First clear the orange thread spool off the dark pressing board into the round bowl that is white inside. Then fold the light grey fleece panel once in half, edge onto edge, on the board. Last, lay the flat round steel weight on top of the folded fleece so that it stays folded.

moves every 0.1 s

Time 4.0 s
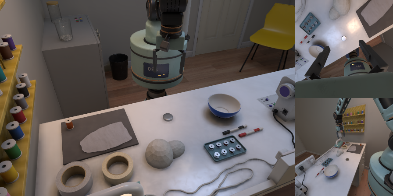C538 R520596409500600500401500511080e525488491

hold
R494502501500499500500
R485507501500497500497
R471515502500495500500
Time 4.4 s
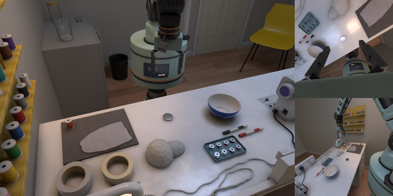C538 R517597410500600500400500509078e525488491

R458522502500493500495
R448527503500491500500
R442530503500490500500
R438532503500489500500
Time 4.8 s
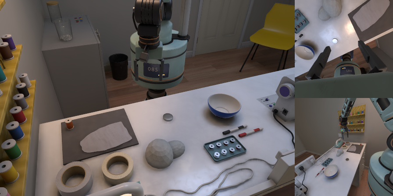C538 R503605410500600500400500501075e518491486

R437533503500489500496
R437533503500489500500
R437533504500489500500
R437532504500489500500
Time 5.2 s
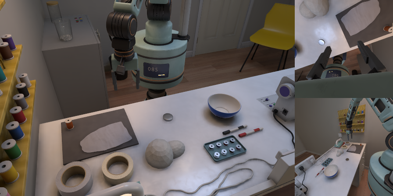C538 R480617411500600501401501486071e508496480

R436532504499489500496
R437532503499489500500
R437533504499488500500
R437533503500488501500
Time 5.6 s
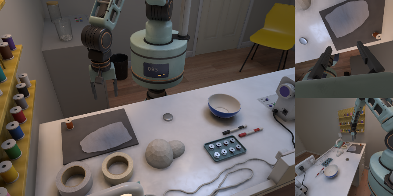C538 R459628412501600500404501474067e494504475

R437533504500489501496
R437533503500489501500
R437533504500489500500
R438534504500489500500
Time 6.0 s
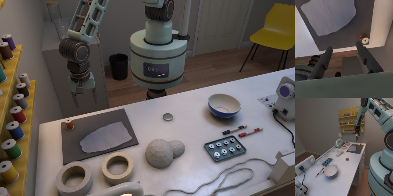C538 R438639413500600501408500461063e480514471

R439535504499490500497
R445536503499491500500
R454537502499493500500
R466534502
